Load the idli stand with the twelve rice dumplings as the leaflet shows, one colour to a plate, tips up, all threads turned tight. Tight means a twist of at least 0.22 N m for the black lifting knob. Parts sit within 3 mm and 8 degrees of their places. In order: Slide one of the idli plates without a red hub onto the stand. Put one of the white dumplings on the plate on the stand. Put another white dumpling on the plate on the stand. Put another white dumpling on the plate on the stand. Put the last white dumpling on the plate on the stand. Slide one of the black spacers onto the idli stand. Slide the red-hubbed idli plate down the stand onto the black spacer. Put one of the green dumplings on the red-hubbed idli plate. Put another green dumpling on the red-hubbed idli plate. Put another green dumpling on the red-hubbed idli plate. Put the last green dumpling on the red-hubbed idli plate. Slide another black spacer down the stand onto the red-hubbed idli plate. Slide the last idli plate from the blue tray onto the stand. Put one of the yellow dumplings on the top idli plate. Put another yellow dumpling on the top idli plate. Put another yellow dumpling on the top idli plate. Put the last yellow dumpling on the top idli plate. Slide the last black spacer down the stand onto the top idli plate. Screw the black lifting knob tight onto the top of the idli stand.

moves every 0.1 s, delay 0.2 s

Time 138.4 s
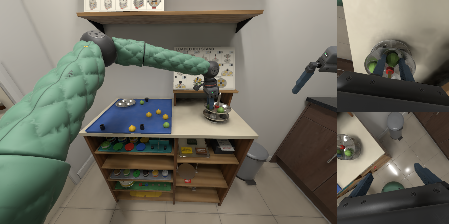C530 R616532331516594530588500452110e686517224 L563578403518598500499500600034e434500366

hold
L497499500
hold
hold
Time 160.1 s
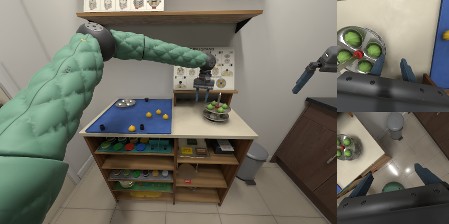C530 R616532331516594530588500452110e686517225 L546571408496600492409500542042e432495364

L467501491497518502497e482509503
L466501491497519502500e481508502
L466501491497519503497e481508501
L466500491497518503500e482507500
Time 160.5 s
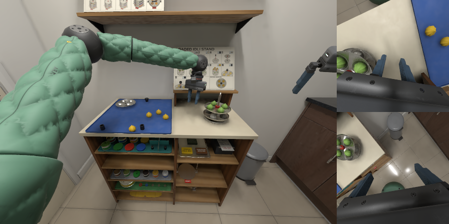C530 R616532331516594530588500452110e686517225 L532573404491599489425500566036e420497364

L467501491498518503500e481507499
L467501491498518503500e481507499
L467501492498518503500e480506498
L466500492498519503500e481506498
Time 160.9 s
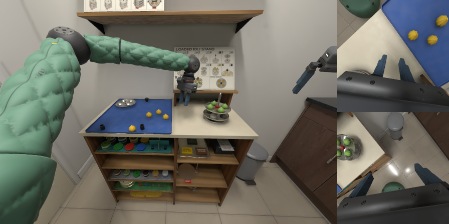C530 R616531331516594530588500452110e686517225 L518573401483598490446500584033e409498362

L466500492498519503500e481506497
L467501492499518503500e481505496
L467501492499518504500
L466500492499519504500
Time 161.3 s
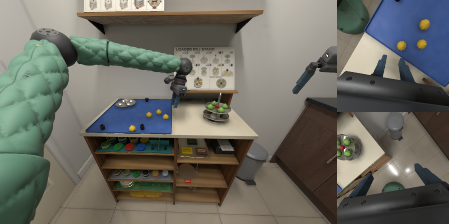C530 R617532331516594530588500452110e687517225 L504574397477597493472500596033e398499359

L466501492500519503500
L466501492500518503500e477504492
L467501493500518504500e481503492
L468500493500518504500e478505491
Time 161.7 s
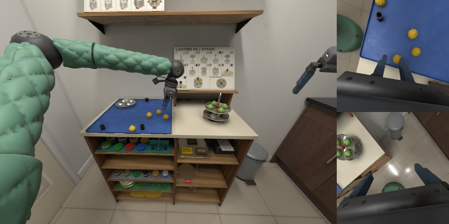C530 R617532331516594530588500452110e687517225 L489575394471596500500500600033e386501355

L468501493501518504500e476507490
L467500493501518503500e475508489
L467501493501518503500e474509488
L467501493501518503500e473509486
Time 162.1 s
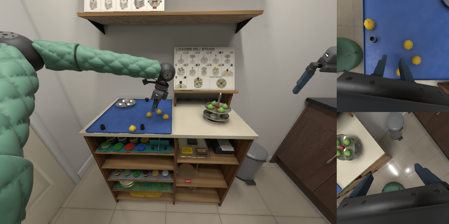C530 R617532332516594530588500452110e687517225 L475576392467594510528500596033e374503349

L468501493501519503500e472511485
L468501493502519503500e471511483
L468501493502518503500
L467500493502518503500
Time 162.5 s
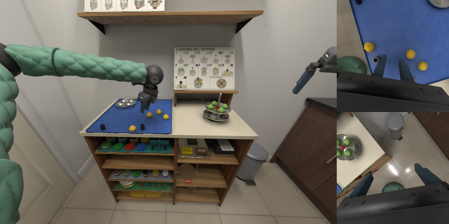C530 R617532332516594530588500452110e687517225 L462577389467592521554500584033e360507341

L468501493502518503500
L468501493503519503500
L469501493503519502500
L470501493503518502500e467522470
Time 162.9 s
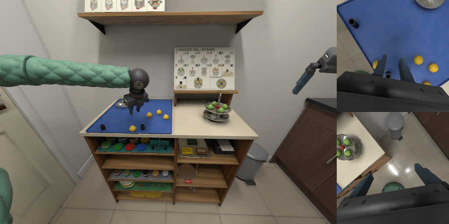C530 R617532332516594530588500452110e687517225 L448578386471590533575500566033e344515330

L470501493503518502500
L470500493503518502500
L469501493503519502500
L470501493503518501500
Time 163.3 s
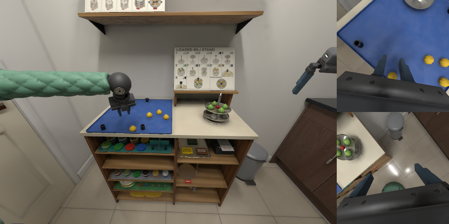C530 R617532332516594530588500452110e687517225 L435579384480587544591500542033e328528314

L470501492503518501500
L471500492503518501500
L471500492504519501500
L471501492504519500500
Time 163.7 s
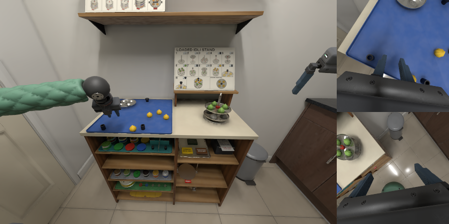C530 R617532332516594530588500452110e688517225 L422580381492585552599500516033e316546295

L473502493503518500500
L476503493503516500500e492542462
L483509495502511500500
L492515497501505500500
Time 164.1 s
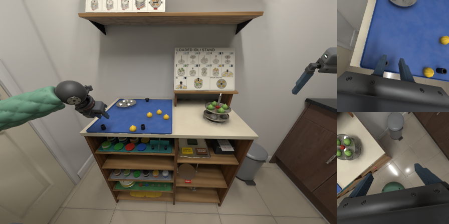C530 R617532332516594530588500452110e688517226 L410581378507582556599500489033e309567275

L498511498
hold
L501498499
hold
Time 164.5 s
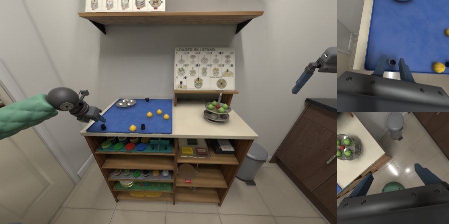C530 R617531332516594530588500452110e688517226 L408585378509582557599500484033e309572270

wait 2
L502498499
hold
L502498498
hold
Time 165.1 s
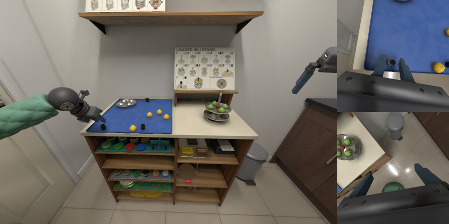C530 R617531332516594530588500452110e688517226 L409585378509582557599500484033e309572271

hold
hold
L500508499
L500518500
L501519500
